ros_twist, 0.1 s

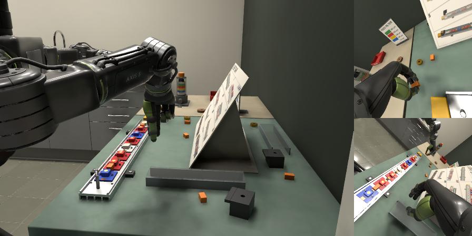R 402 -206 130, -1 -2 -100, 18 98 -2, 26, tips 15 26 124, 23 67 125, 6 68 125, -10 40 66, -21 39 60. L 526 346 60, 1 -1 -100, -99 -10 -1, 9, tips 15 -33 124, 24 -57 125, 7 -57 126, -10 -40 59, -21 -40 54. Base. Camera 306 -889 368, 22 94 -28, 97 -22 0

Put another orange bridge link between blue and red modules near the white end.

right_twist: {linear: {x: 0.000, y: 0.000, z: 0.000}, angular: {x: 0.00, y: 0.00, z: 0.00}}
right_gripper: {position: 0.026}
right_thumb: {thumb_x: 0.000, thumb_y: 0.000, thumb_z: 0.000}
right_index: {index_x: 0.000, index_y: 0.000, index_z: 0.000}
right_middle: {middle_x: 0.000, middle_y: 0.000, middle_z: 0.000}
right_ring: {ring_x: 0.000, ring_y: 0.000, ring_z: 0.000}
right_little: {little_x: 0.000, little_y: 0.000, little_z: 0.000}
left_twist: {linear: {x: -0.114, y: -0.175, z: 0.097}, angular: {x: 0.02, y: 0.00, z: -0.30}}
left_gripper: {position: 0.000}
left_thumb: {thumb_x: 0.000, thumb_y: 0.000, thumb_z: 0.000}
left_index: {index_x: 0.000, index_y: 0.000, index_z: 0.000}
left_middle: {middle_x: 0.000, middle_y: 0.000, middle_z: 0.000}
left_ring: {ring_x: 0.000, ring_y: 0.000, ring_z: 0.000}
left_little: {little_x: -0.004, little_y: -0.007, little_z: -0.010}
cmd_vel: {linear: {x: 0.000, y: 0.000}, angular: {z: 0.00}}
